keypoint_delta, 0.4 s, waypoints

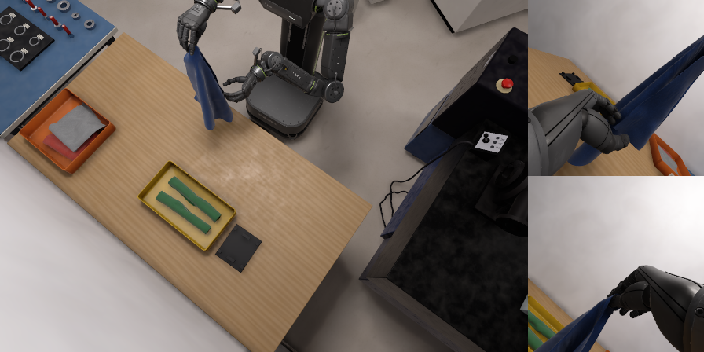R -207 790 607, -30 77 -57, -36 -64 -68, 0, tips 13 40 104, 19 45 106, 3 39 106, -11 38 102, -23 40 92. L -140 1057 642, -99 14 -8, -8 0 100, 27, tips 13 -19 104, 17 -59 105, 3 -59 105, -11 -59 102, -24 -61 92. Base. Camera 2095, 0 96 28, 100 0 0

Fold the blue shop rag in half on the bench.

R500500500t506539475i497474487m502488493r500500500l500500500 L486501501501499496500499505t500500500i500500500m500501500l500500500 B500500500
